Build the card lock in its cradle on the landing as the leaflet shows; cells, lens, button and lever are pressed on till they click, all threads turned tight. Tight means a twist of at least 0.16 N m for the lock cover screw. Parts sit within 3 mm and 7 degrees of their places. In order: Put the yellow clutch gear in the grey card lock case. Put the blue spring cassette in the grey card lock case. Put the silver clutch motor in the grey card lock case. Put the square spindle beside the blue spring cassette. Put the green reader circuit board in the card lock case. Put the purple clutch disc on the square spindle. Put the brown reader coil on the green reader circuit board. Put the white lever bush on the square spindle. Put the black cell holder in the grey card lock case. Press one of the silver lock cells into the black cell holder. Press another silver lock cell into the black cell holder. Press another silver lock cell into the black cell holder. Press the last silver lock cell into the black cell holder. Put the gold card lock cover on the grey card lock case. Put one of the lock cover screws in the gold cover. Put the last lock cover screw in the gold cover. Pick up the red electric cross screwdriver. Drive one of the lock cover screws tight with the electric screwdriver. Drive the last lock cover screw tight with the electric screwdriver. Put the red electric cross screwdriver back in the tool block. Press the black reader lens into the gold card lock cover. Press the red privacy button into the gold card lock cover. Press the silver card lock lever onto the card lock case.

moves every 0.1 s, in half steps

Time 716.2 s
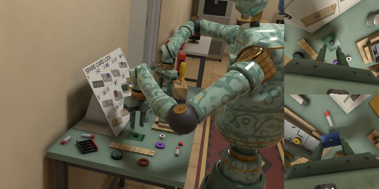C522 R544640605500600500436500577055e582559662 L509644514500600500586500551032e541599450

R539500460500450500500
R541500459500450500500
R539500460500450500500
R537500460499450498500
R533504466499458498500
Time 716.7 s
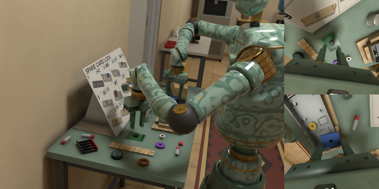C522 R555640594500600500408500539055e578561658 L509644514500600500586500551032e541599450

R527510474500468500500
R518512485500480500500
R508512493500490500500
hold
hold
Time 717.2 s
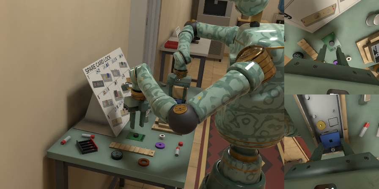C522 R558643591500600500403500526055e576563656 L509644514500600500586500551032e541599450

R500500500500500500500
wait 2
R502502499
R503506501
R503510501
R503510501500498500500
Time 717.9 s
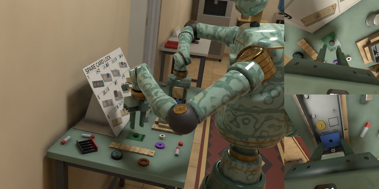C522 R558645591500600500403500526055e576565656 L509644514500600500586500551032e541599450

R504508499
R504508499
R502510499
R500510500
hold
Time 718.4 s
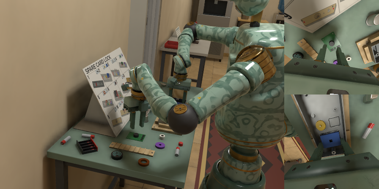C522 R558648591500600500403500525055e576567656 L509644514500600500586500551032e541599450

R502502499
R502502499
hold
R502502499
R503502501
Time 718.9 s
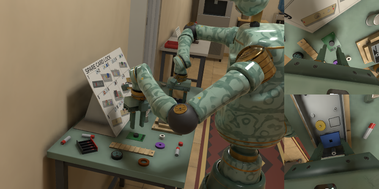C522 R558648591500600500403500525055e576567656 L509644514500600500586500551032e541599450

R501504502
R500504500
hold
R500502500
hold
hold
R500500500500500500500
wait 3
R502500499500500500510
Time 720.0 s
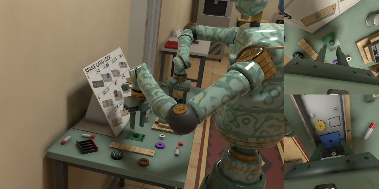C522 R558649591501600500403501525055e576568656 L509644514500600500586500551032e541599450

R502500499500500500506
hold
hold
R500496500
R500488500
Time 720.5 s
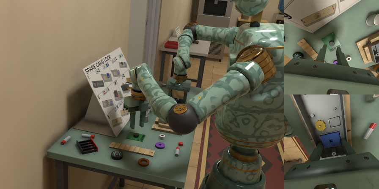C522 R558649591501600500403501525061e576567656 L509644514500600500586500551032e541599450

R501478502
R495466504500498500500
R484458514500492500500
R466460530498484501500
R450468546498476501471
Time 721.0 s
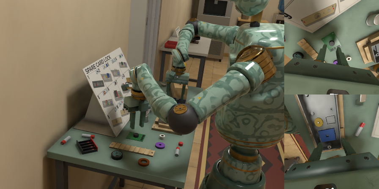C522 R554640594500600499402501518061e578561659 L509644514500600500586500551032e541599450

R439476563498470501500
R436480574498466501500
R441482583498466501500
R449482589498466501500
R460484594498464501500
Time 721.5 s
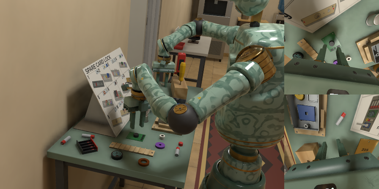C522 R538634615501600496401501487032e587562666 L509644514500600500586500551032e541599450

R472486598498466501500
R485490600497468499500
R498494602496468499500
R507496603496468499500
R519500601495468497500
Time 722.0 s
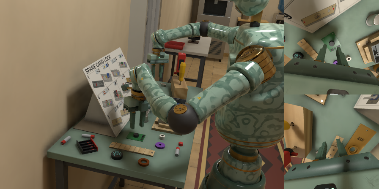C522 R534632643504600492410500457032e599565673 L509644514500600500586500551032e541599450

R532506597495470497500
R540510588495472497500
R550516574496476495500
R548524556496482495500
R534534533497490497500
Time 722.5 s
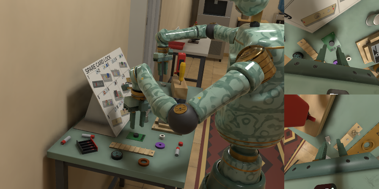C522 R545636665509599488423500436032e611568678 L509644514500600500586500551032e541599450

R520538515
R508532504
R503520501
hold
hold
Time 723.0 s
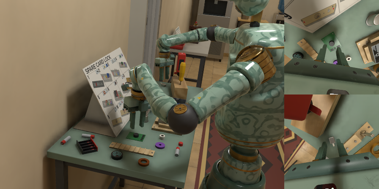C522 R548643668510599488424500436032e612571678 L509644514500600500586500551032e541599450

hold
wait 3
R501498497
hold
hold
R498512501500498500500e493498498
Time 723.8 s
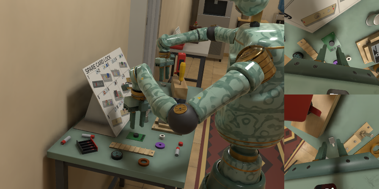C522 R548643667510599488424500436032e612571678 L509644514500600500586500551032e541599450

R498526501500496500500
R498534501
R500536500
R500528500
R500518500501498502500
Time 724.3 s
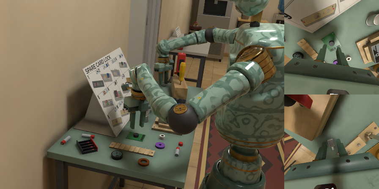C522 R547651667511599488425500434032e610573677 L509644514500600500586500551032e541599450

R502508499
R502502499
hold
R500498500500500500479
hold
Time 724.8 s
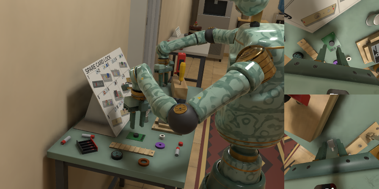C522 R547652667510599488425500434030e610574677 L509644514500600500586500551032e541599450

hold
hold
hold
hold
R499492498500502500500
R494484496500506500500
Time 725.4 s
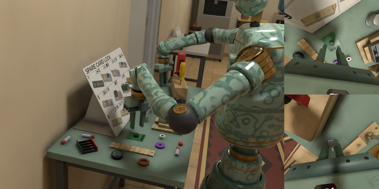C522 R547651667510599488424500435019e610574677 L509644514500600500586500551032e541599450

R485474486500516500500
R475466475500528500500
R465460465500540500500
R460458454498550501500
R456458445498554501500
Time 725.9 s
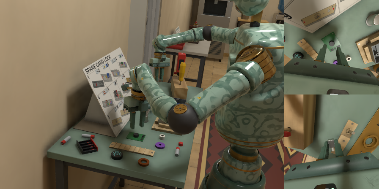C522 R538641658505599485406500465019e606570676 L509644514500600500586500551032e541599450

R459460440498556501500e472476491
R465464432498556501500e473474490
R469466426498556501500
R477470419500556500500
R484474415500556500500
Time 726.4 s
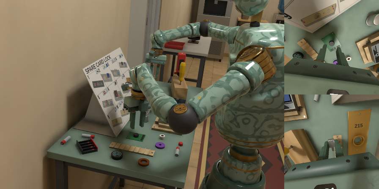C522 R529632638497599485402500518019e598564673 L509644514500600500586500551032e541599450

R492480412498556501500
R499486410496556501500
R508492411498556501500e471478482
R514498415498556501500e470474480
R519504418498556501500
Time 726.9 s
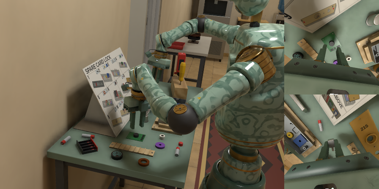C522 R531630613488599488425499566019e590558668 L509644514500600500586500551032e541599450

R525508422498556501500
R530512427498556501500
R533514430498558501500
R535514434498558501500
R535516435498556501500
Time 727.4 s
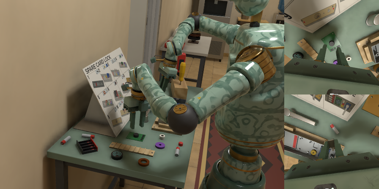C522 R539634594483598496470499595019e579554659 L509644514500600500586500551032e541599450

R535516440498556501500
R535516442498556501500
R533520447499552498500
R528524453499546498500
R521530468500536500500
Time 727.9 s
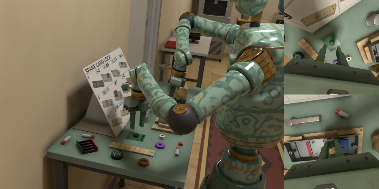C522 R548640579483598504518499598019e566553642 L509644514500600500586500551032e541599450

R515532480498522501500
R508526491498510501500
R503520497
R500510500
hold
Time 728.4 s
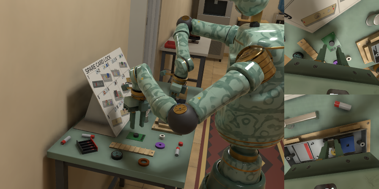C522 R549646578483598505525499597019e563557638 L509644514500600500586500551032e541599450

hold
hold
R501502502500502500500
R501506504
R501506504
R501504502
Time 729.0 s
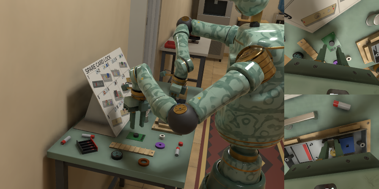C522 R549647578483598505526499597019e563558639 L509644514500600500586500551032e541599450

hold
R502500499
R502502499
hold
R500502500
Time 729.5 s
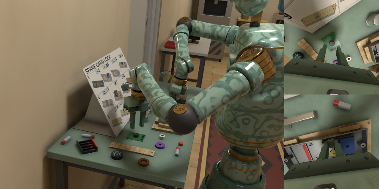C522 R549648578483598505526499597019e563558638 L509644514500600500586500551032e541599450

R500504500
hold
hold
hold
R500502500501500502510
R500502500501500502506
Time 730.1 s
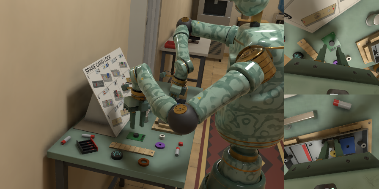C522 R549648578483598505526499597028e563559638 L509644514500600500586500551032e541599450

hold
hold
R502494499
R502486499
R499478504499500498500
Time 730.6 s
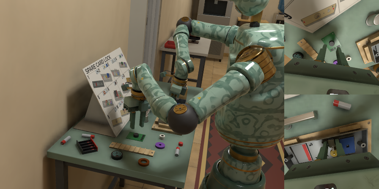C522 R549647578483598505525499597025e563558638 L509644514500600500586500551032e541599450

R496470512
R491464528499500498500
R487464549499500496500
R480468568499500496495
R474474580498500494500
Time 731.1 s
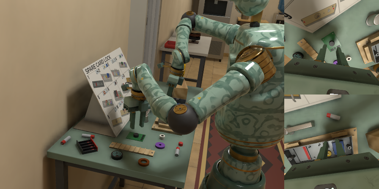C522 R546639589485599504525500597022e571551649 L509644514500600500586500551032e541599450

R472480587500500494500
R471486590500500494500
R472492592500500494500
R472496592498500494500
R470498592498500494500
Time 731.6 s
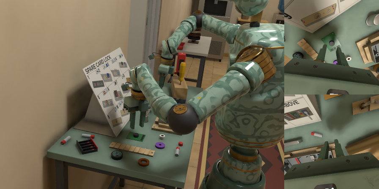C522 R538635613492600502525500597020e585552664 L509644514500600500586500551032e541599450

R470500592500500494500
R472500592500500494500
R472500592501500496500
R473498589501500496500
R474498580501500496500
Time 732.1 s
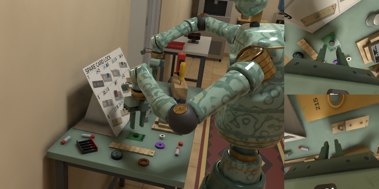C522 R529635639498600500525500597020e592556669 L509644514500600500586500551032e541599450

R481500563501500496500
R487498542
R493498523
R499498509500500500500
hold
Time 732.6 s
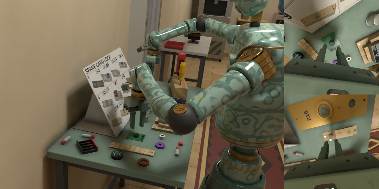C522 R526635649500600500525500597020e592558669 L509644514500600500586500551032e541599450

hold
R499514496
R498526494
R498534494
R501536497
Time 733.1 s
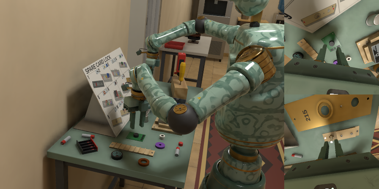C522 R525640649500600500525500597020e590560668 L509644514500600500586500551032e541599450

R501528497
R501520497
hold
hold
hold
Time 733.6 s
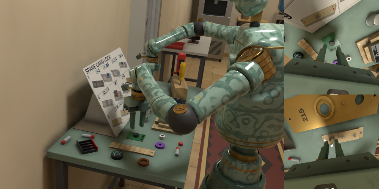C522 R525645648500600500525500597020e590563668 L509644514500600500586500551032e541599450

R501500502502500499480
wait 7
R502500499
hold
hold
R502494499
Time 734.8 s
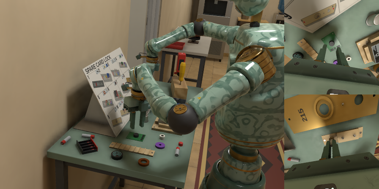C522 R525645648500600501525499597006e589563668 L509644514500600500586500551032e541599450

R502486499
R502478499
R502474499
R501476497
R502480493500496500500
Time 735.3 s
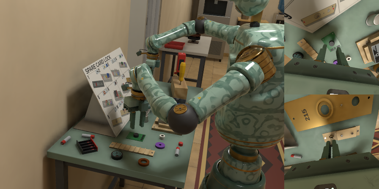C522 R526640648500600501524499597006e590560668 L509644514500600500586500551032e541599450

R508480478500486500500e502482499
R513476464500478500500
R520474445500470500500
R526476432497462499500
R530480427499458498500
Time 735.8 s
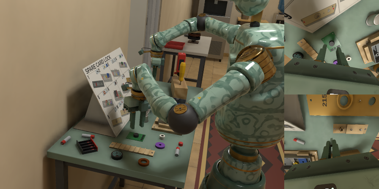C522 R531633635500600500497500600006e591556668 L509644514500600500586500551032e541599450

R532482424500456500500
R534486425500456500500
R535490429499458498500
R535494434497458499500
R534498438497456499500
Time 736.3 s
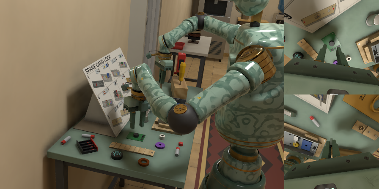C522 R540631615499600500456500590006e588554666 L509644514500600500586500551032e541599450

R533500442500456500500
R532502445500458500500
R533504447500458500500
R532504451500458500500
R531506454499458498500
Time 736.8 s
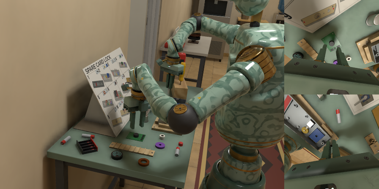C522 R549632601499600500423499564006e583555662 L509644514500600500586500551032e541599450

R531510454499456498500
R530512456500456500500
R529512461500460500500
R525516466498466501500
R519520475498472501500
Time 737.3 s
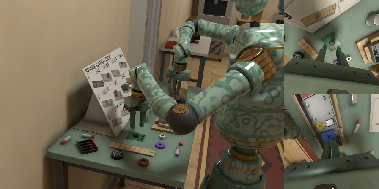C522 R556636590499600500405499531006e577559657 L509644514500600500586500551032e541599450

R512518485500482500500
R506514494500492500500
R503508497
hold
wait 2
R502502499501498497500
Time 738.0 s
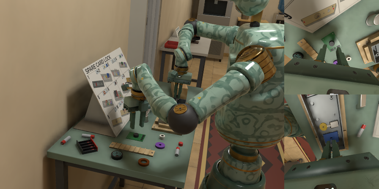C522 R557639589499600499403500526006e575562656 L509644514500600500586500551032e541599450

R502506499
R500506500
R500504500
hold
R502502499
